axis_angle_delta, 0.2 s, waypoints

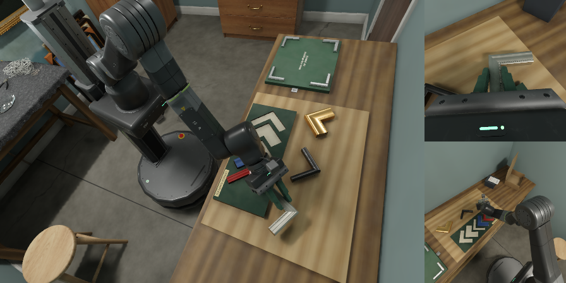R 788 -110 920, 68 -27 -68, -34 -94 4, 25. Base. Camera 834 -325 1599, -42 36 -83, 83 53 -19

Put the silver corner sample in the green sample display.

position: -2.1 2.9 0.4; rotation: 0.08 0.63 0.77 8.8; gripper: 0.0
base: 0.0 0.0 0.0
